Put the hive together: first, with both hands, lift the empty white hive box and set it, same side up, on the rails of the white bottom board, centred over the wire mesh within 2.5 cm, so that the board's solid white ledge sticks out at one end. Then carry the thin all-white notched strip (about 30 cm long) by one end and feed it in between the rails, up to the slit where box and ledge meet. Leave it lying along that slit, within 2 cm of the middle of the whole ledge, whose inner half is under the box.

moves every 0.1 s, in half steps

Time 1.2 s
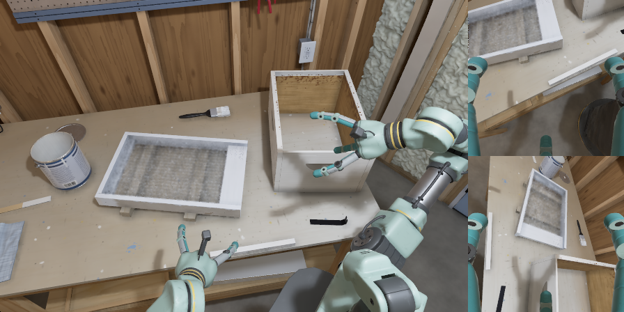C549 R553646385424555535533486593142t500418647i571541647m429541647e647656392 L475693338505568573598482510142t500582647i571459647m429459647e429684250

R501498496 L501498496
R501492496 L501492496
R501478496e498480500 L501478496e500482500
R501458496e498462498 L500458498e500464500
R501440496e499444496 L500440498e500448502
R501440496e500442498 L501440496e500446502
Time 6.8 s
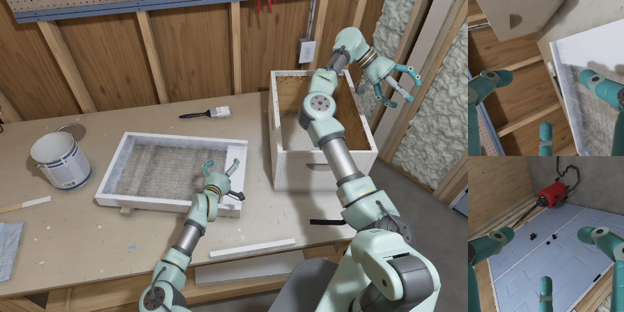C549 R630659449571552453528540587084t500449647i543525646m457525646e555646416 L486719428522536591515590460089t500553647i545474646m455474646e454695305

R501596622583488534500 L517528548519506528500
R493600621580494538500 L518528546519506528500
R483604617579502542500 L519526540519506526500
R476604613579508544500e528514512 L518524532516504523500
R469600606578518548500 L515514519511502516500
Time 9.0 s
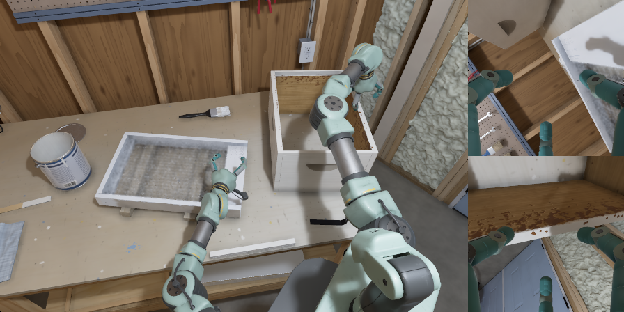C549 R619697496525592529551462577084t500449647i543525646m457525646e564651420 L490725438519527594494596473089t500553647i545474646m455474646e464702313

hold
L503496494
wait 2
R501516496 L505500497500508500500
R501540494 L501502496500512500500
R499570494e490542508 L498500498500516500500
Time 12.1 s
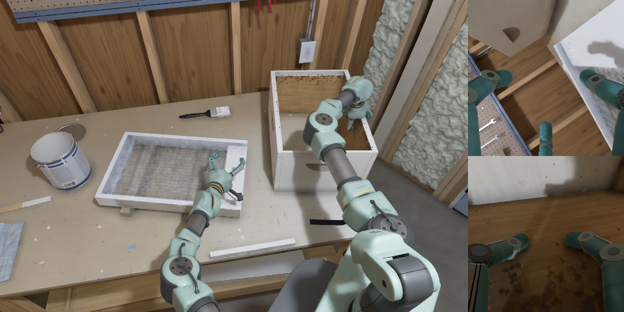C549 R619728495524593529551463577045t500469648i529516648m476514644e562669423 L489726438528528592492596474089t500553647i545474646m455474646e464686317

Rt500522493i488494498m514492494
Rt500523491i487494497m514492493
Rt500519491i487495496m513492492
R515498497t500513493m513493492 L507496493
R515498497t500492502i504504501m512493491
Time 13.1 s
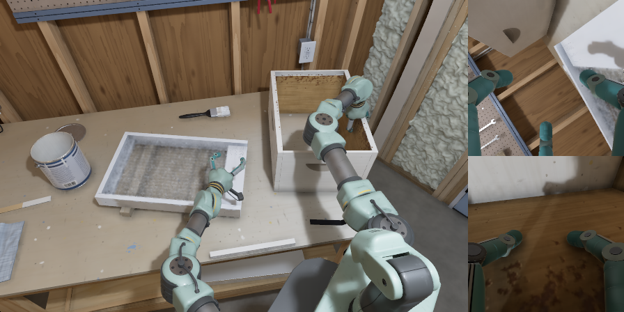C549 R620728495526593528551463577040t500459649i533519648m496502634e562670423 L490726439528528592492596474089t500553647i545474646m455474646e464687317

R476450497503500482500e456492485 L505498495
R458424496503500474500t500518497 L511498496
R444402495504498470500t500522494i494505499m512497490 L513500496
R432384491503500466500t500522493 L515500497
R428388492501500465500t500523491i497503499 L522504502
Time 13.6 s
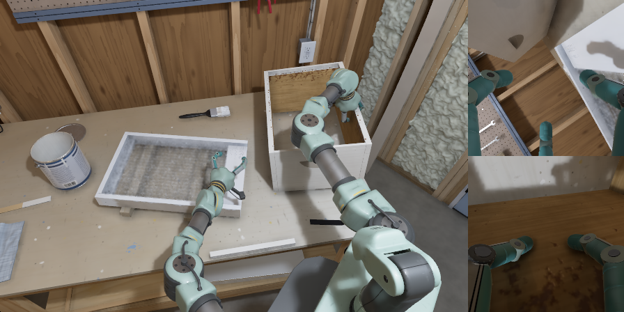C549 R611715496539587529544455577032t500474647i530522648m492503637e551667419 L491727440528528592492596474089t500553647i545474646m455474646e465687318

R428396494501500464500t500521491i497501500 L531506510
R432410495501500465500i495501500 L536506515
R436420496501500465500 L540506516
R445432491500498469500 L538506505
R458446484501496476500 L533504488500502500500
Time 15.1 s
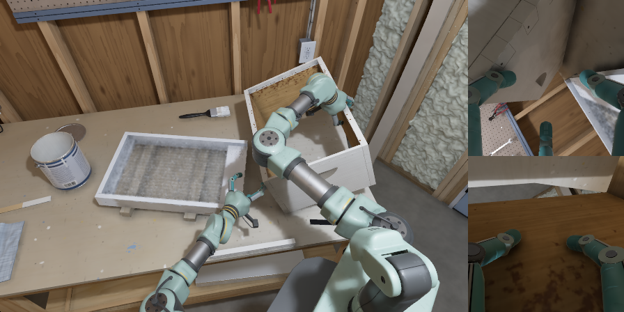C549 R596698476553575538517446583041t500459648i528522649m492504638e521663400 L509730414545528585487596476087t500553647i543476647m455474646e453701301

R496486426503484496500e460484456 L549492395500520498500
R496486424502486498500e465484459 L551490396500520500500i512492498
R498486424502486498500e467484459 L551492396500520500500i511492498
R500486427502486498500t500509498e473480462 L552492398500520500500i510492498
R502486429503486496500t500513497e475480462 L554492400500520500500i510491499
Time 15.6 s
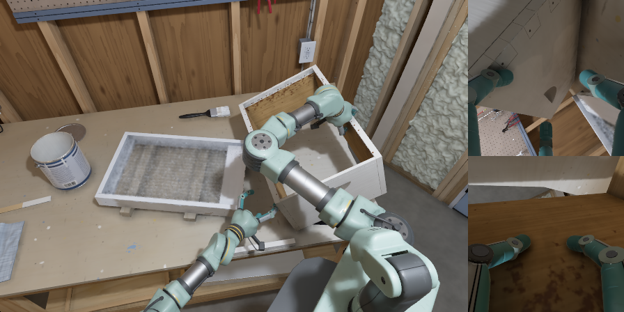C549 R596698463548575545507446584033t500471647i527522649m492504638e515657391 L518730394556528578483596477089t500553647i546475646m455474646e446703290

R504488429503486496500t500516495e478480465 L558492403500520498500
R505488434502486498500t500515495e483480470 L559492408502520498500
R506488438502486498500t500512494i491503498e485480473 L557492415502520498500i510491500
R504488446504488499500t500509495m514493488e490490480 L551494426502516500500
R504488456505490497500e489494482 L542494443500512500500i510491500
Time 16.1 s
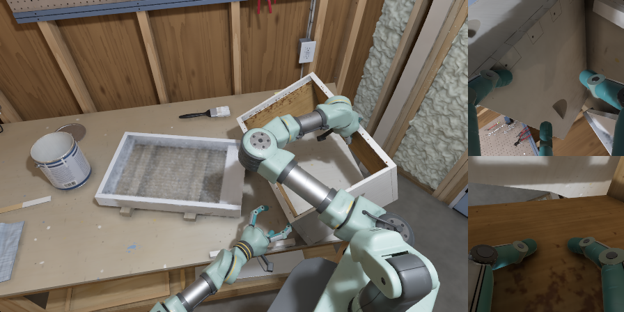C549 R597698452543576549499447585029t500479644i526524649m491506639e512651386 L527730377565528571481596480089t500553647i545474646m455474646e443705283

R503488466e492500486 L527492456500508500500
R501488476e492504488 L506492467
Re492508490 L489492473
L478492475i511491499
L478494479
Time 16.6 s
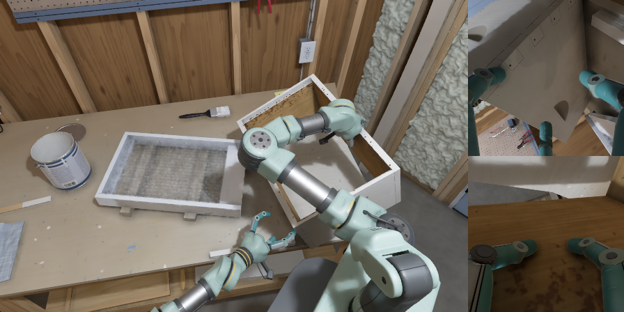C549 R598697450543576549497447584029t500479644i525524648m491506639e512649385 L527729372567528569480596480096t500553647i553468646m455474646e441703280

Li503496499
Li495504500
Li492507501
Li492507501
hold
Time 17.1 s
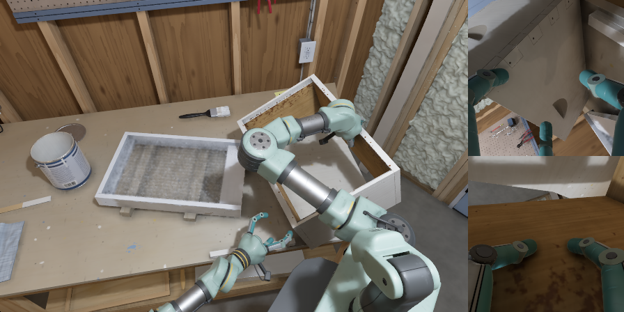C549 R598697449543576549497447584029t500479644i525524648m491506639e512649385 L525729371567528569481596480091t500553647i548472647m455474646e440702279

Li497502500
hold
L497496495i499501500
hold
L497498495
hold
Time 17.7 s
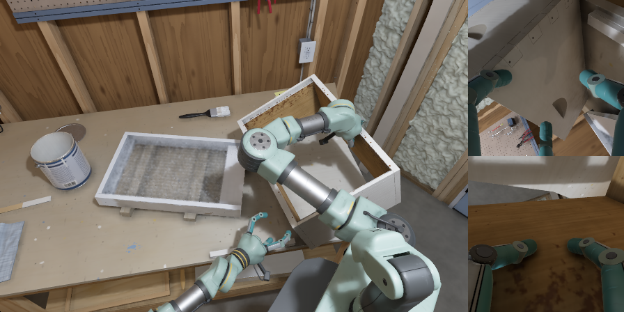C549 R598697449543576549497446584029t500479644i525524648m490506639e512650385 L525729372567528569480596480090t500553647i546473647m455474646e439701279

hold
hold
L488488508501502496500t500504500i504498500m496497500
L473478525500504492500t500513500i511494500m488493500
L452462548498506487500t500517500i515492500m485491500
L439454562499508484500
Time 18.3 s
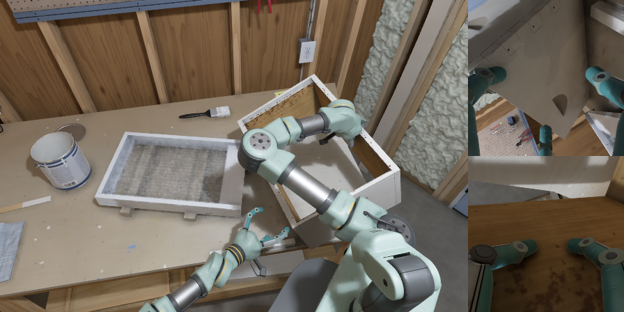C549 R598697449543575549497446584029t500479644i525524648m490506639e512650385 L522727375569526568484597480111t500564647i555469647m445468647e438692282

L432448576499508484500
L435448583499508484500
L454454591499508485500
L473462597498506487500
L491472598500506490500
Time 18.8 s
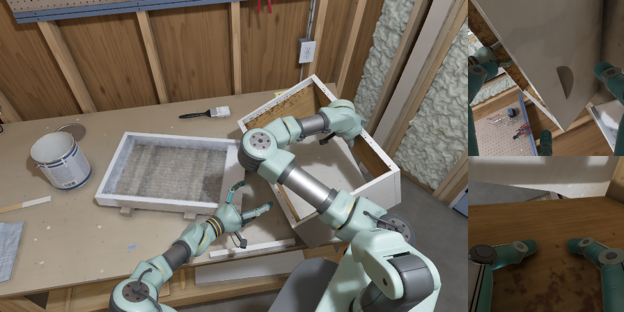C549 R598697449543575549497446584029t500479644i525524648m490506639e512650385 L510718394575518563494598479125t500571647i561465647m439465647e445670299

L501478600500504492500
L508482597499502494500
L514484594
L522488584501500496500
L531496571501500496500
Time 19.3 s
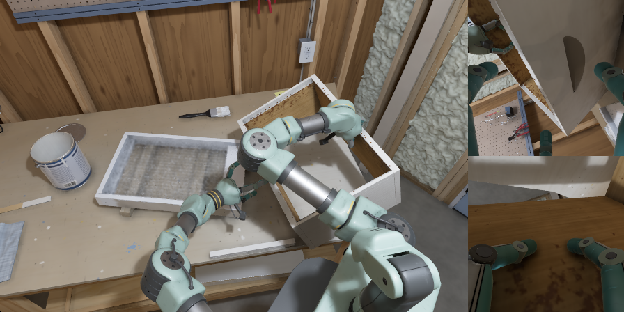C549 R598697449543575549497446584029t500479644i525524648m490506639e512649385 L512715415577516561497598478125t500571647i561465647m439465647e460672315

L536502556
L541506543e559544540
L541506532
L541508528
L538508524
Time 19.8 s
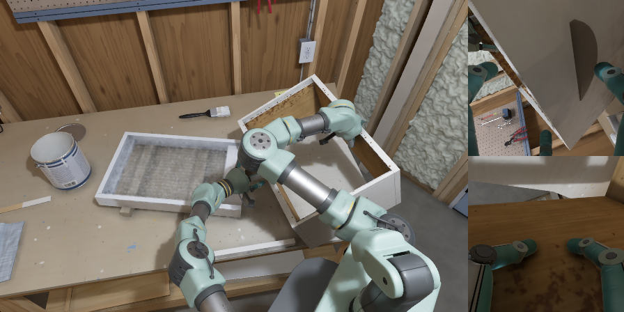C549 R598697449543575549497446584029t500479644i525524648m490506639e512649385 L520716426578514561499598478125t500571647i561465647m439465647e472679324

L537506521
L524502511
hold
Lm500503501
L503498493m500504501
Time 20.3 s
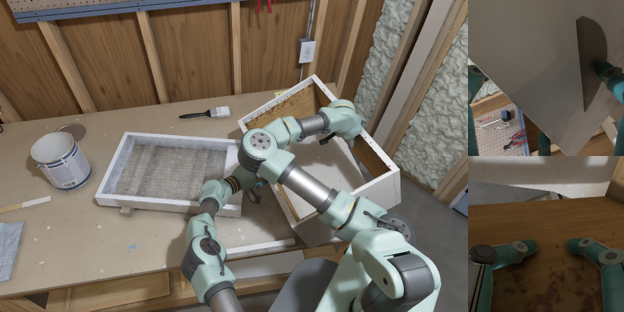C549 R598697449543575549497446584029t500479644i525524648m490506639e512650385 L524717430577514562499598479127t500571647i561465647m438461646e477682327

Lm500505501
Lm501506501
Lt500485502i486507502m497501501
Lt500476503i484509502
Lt500477502i485508502
Lt500477500i484509500m507507501
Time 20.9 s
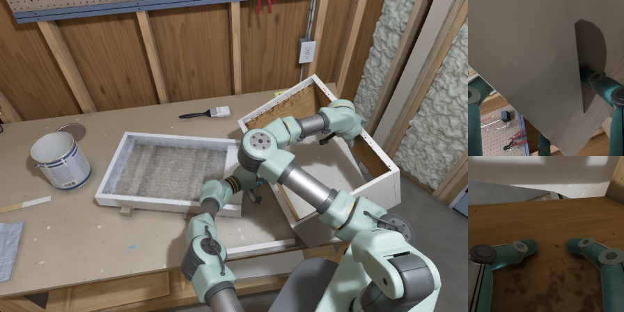C549 R598697449543575549497446584029t500479644i525524648m490505639e512650385 L524718430578515561498598479105t500552650i546473649m436459647e477682327

Lt500476498i485509499m510509502
Lt500477498i486508499
Lt500477496i488507499
Lt500476495i489506499
Lt500475494i489506499
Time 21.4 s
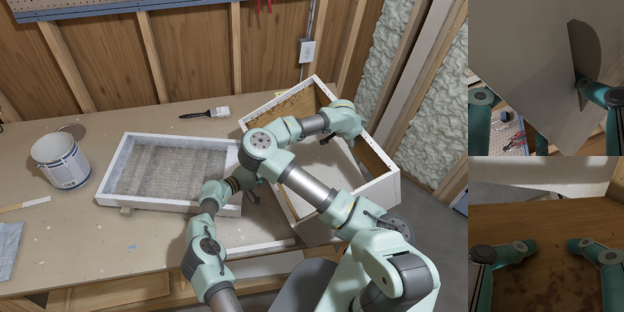C549 R598698449543576549497446584029t500479644i524524648m490505639e512649385 L524719430577515561497598479083t500542650i529484648m441458647e477682327

Lt500477495i489506499m505512502
hold
Li490507498
Li490508497
hold
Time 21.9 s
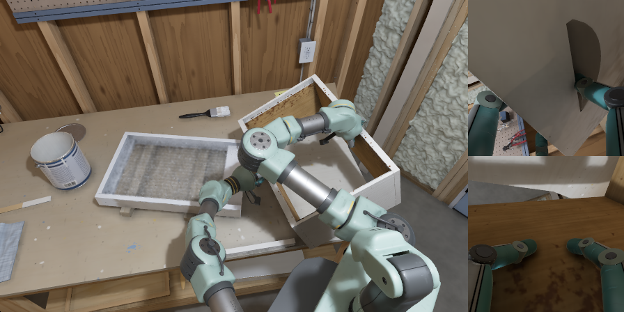C549 R598697449543576549497446584029t500479644i524524648m490505639e512649385 L524719430577516562497598479074t500542650i518488647m441458646e477682327

R495488495 L505484493i494506498
R495472495 L507468493i496506499
R495452495 L509446494i497506499m504512502
R495430495e503464484 L511418494
R497412493504498499500e507452483 L511396494
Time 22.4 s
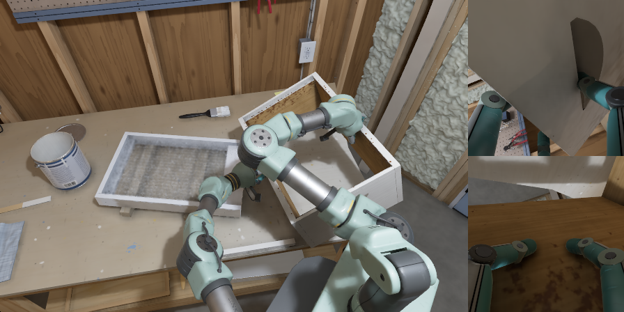C549 R598694450543576549497447585028t500478644i524523648m489504639e512646384 L524715430577516562497598478073t500545650i515491647m441461647e476678326

R497410495503496505500e516442489 L508376491500500502500
R497414504502494509500e527440497 L508368491497498507500
R492432519499492516500e541438510 L503362494493492515500
R485450536495488524500e551440520 L498368498490488520500
R459476551493480523500e546458523 L485388493490480520500i498503499
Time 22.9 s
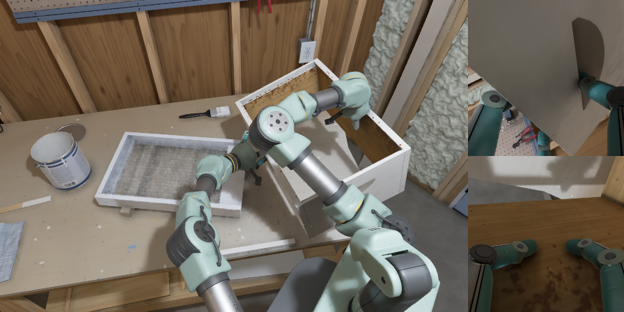C549 R597681454531582547499450587028t500479644i523523648m488503639e520631384 L522692430572528564487596474072t500546650i515492646m441462647e475656324

R433492562494472521500e533476519 L470412484490472518500
R406506565497466516500e514496513 L458440474491466513500
R390508562500464512500e504510511 L449456468492462509500
R383510559500464510500e498518512 L449464468495462507500
R381510556500466510500t500488505e497524516 L453468468495462507500
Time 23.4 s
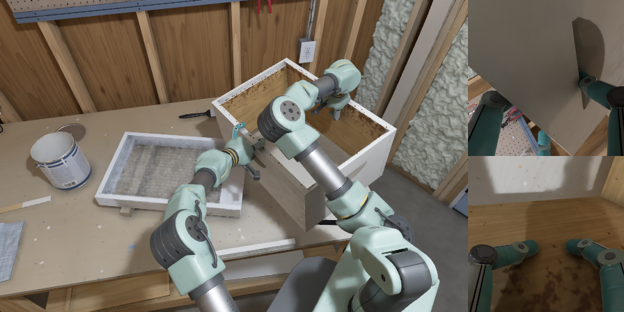C549 R579686469510588547484455588027t500480643i523523648m488503639e526627387 L511685427550540577483592464072t500546650i515492646m442463647e472637316

R383512555500466510500t500483506e498526520 L459468472495462507500
R386512551502466511500t500480506e496528520 L464470475495464507500
R383512547502466511500t500490502e495530517 L466472475495464505500
R380510542502468509500t500504499i494505499e493532517 L466476475497466506500
R375506535502470509500t500510497e491532515 L465478473497466504500
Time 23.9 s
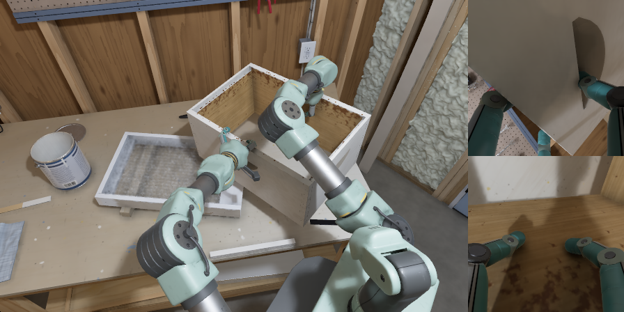C549 R556692481492590543467457584037t500465649i524522648m488502639e527631391 L502685424526546585487589456072t500546650i515492646m442463647e470629309

R372504528503470507500e489534514 L463480472497466504500
R371502522503472507500e487538514 L465480473498466502500
R374502518503472507500e489540514 L465482473500466502500
R375500514505472507500e489542516 L468482473500468500500
R376498510505472505500e489542514 L468484475500470500500
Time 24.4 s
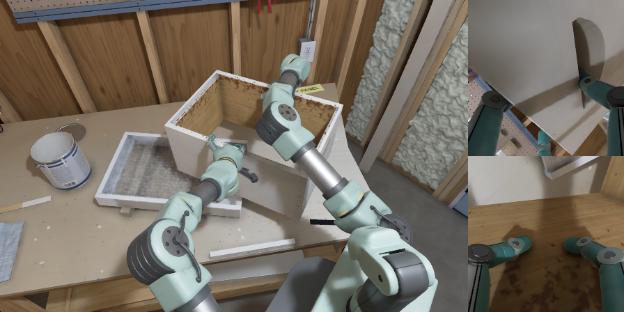C549 R531696488480590538451457576033t500471647i524521648m488502639e526637395 L492686420504549587496587451072t500546650i515492646m442463647e467628306

R376498507505474505500e489542512 L468484475500470500500
R375496502505474505500e493542515 L466484477500470500500
R374496498507474505500e495542517 L466486477502470500500
R375494494507474505500e498544520 L465484479502470500500
R379492493507476505500e505548527 L467486479502470500500
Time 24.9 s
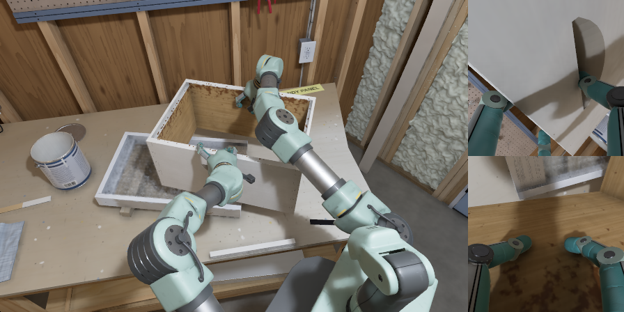C549 R506700491471590532437457565033t500471647i524520648m488502639e526644398 L483688416485551585505586450072t500547650i515492646m442464647e468625305

R386492490505476505500e515554536 L470484484502472500500
R404490490505480505500e523550537 L476482487502478500500
R427488488506484503500e530544536 L483480491502482498500
R456484485e520528524 L491478492
R477480483e510516512 L499476494
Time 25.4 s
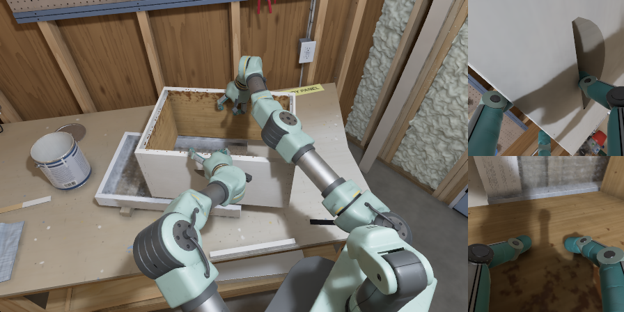C549 R490702492467591527429458557033t500471647i525520648m488502639e531653405 L477689414473551582511586450072t500546650i515492646m442464647e471624306

Re502506502
hold
hold
hold
R491490482509502508500 L503486493506498503500
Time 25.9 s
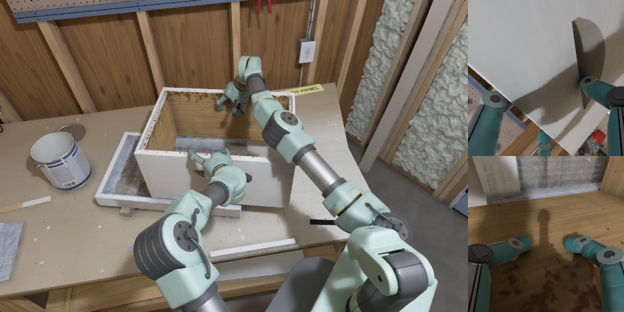C549 R490702491467591527429458556033t500471647i525520648m488502639e531653406 L477689414473551582512586450072t500546650i515492646m442464648e471624306

R486502479510500510500 L502498488507498505500
R484510477510500512500 L502504488507498505500
R488508479 L502500490
R491504482 L503494494
R495500485 L507492497504500501500
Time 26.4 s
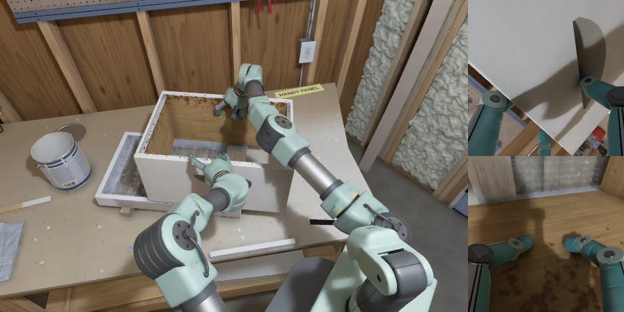C549 R488707490463589527430454555033t500471647i525520648m488501639e527654403 L477694412470549582509587451072t500547650i515492646m443464648e471626308

R497494485t500502500
hold
L506478501
Rt500502500
Rt500502499
Rt500503499
R494496491t500501499i497502499m509498494
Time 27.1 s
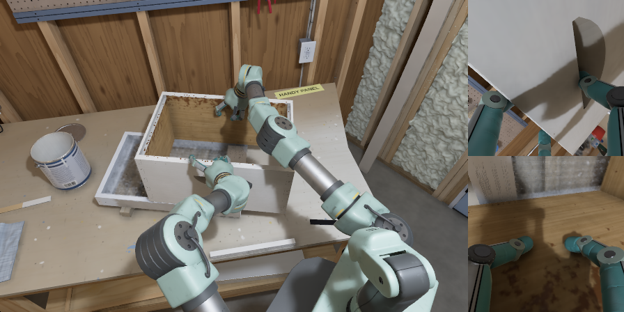C549 R488708490463589528430454554031t500474646i525520648m488502639e527655403 L477695412470549582509587451071t500547650i514492646m442464648e471627308

R495494493t500499500i500499500m501500500
R495492493t500497500i501501500m499501500
R497490495t500496500i503502500m498502500
R497490495t500496500i504504500m498502499
R498490498t500492500i507504499m492507502
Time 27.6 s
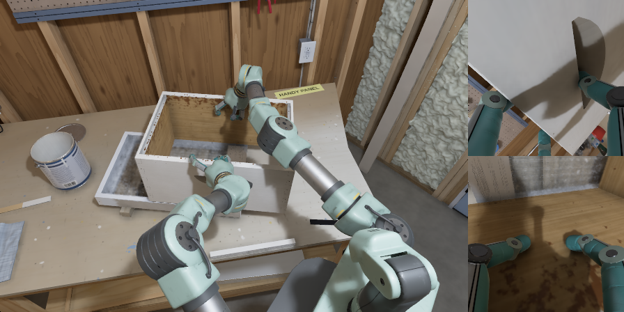C549 R488707490462588529431452554039t500470647i528521648m483503641e527655403 L477694412470549582509587451072t500546650i515492646m443464648e471627309

R505482495t500486500i514506498m479516504
R516466493t500482500i517506498m469523504
R528442491t500486500i511503499m477518503
R535420488m489509502
R543404486i501499500m499502501
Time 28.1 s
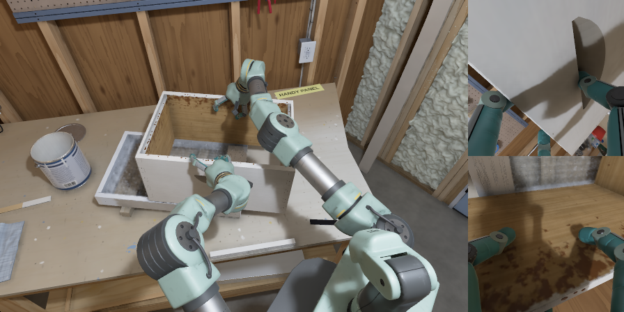C549 R490699491462587531432451554086t500450647i544526646m455525646e528650402 L478694412470549582509587451072t500546650i515491646m443463648e471627309

R550396485i500499500e529440499
R564400484502498502500
R585410484503496507500
R607430484504492509500
R625454486508490514500
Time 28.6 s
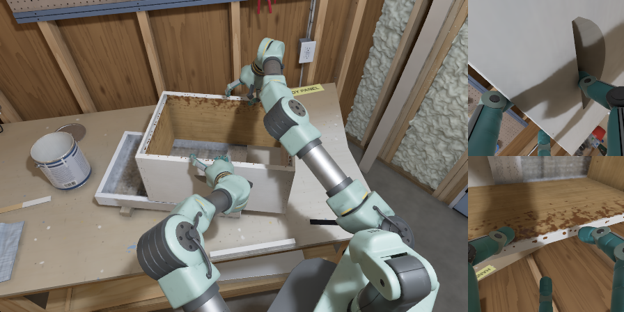C549 R504681489459586531432448552085t500450647i544526646m456525647e532635399 L477694412470549582509587451072t500546650i515491646m443463648e471627309

R635474486509488516500
R643488485511488518500
R645492485509486518500
R643494485509486518500e601452526
R643498485511486518500
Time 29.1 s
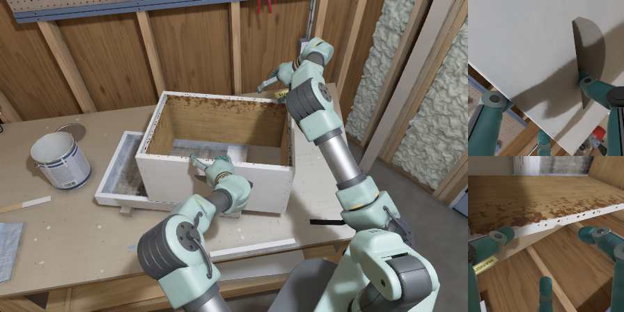C549 R533677487446578532435437542085t500450647i544526646m456525647e546621399 L478694412470549582509587451072t500546650i515491647m443463648e471627309

R640506482510486520500
R630524480511486518500
R614546477509488518500
R597568474507488516500
R579584473508490514500e591526536
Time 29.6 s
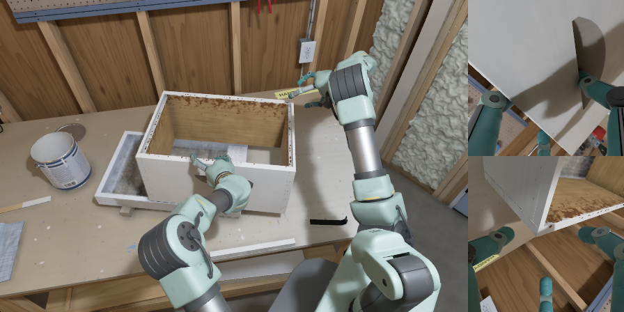C549 R558684483433567532441426532085t500450647i544526646m456525647e570617405 L478694412470549582509587451072t500546650i515491647m443463648e471627309

R565590472508492512500
R557594470506492511500
R539586475504494509500
R514574482503494507500
R485556491503496505500
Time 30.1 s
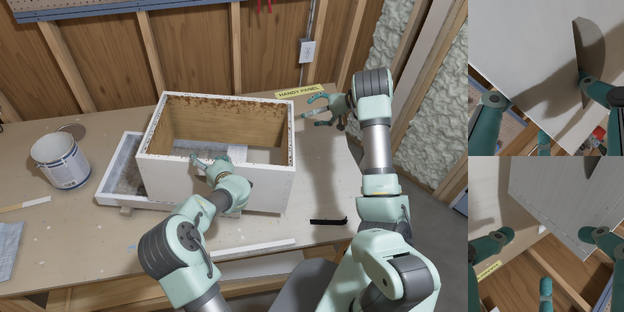C549 R568703479426560531445420525085t500450647i544526646m456525647e585624411 L478694412470549582509587451072t500546650i515491647m443463648e471627309

R466540495
R458530498
R456524497
R457518500 L492480498
R459508500e473512505 L484480501
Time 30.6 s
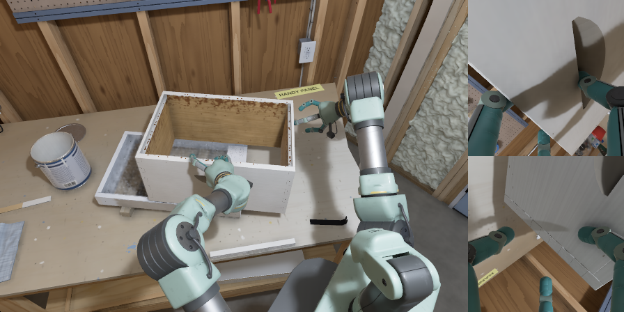C549 R560710479425559530446419524085t500450647i544526646m456525647e581628414 L477694412470549582509587451072t500546650i515491647m443463648e471627309

R459500500 L471478503
R451494501 L460478505
R440494503 L446478506
R428494504i504505502 L434482503
R418492504i506507502 L424482502
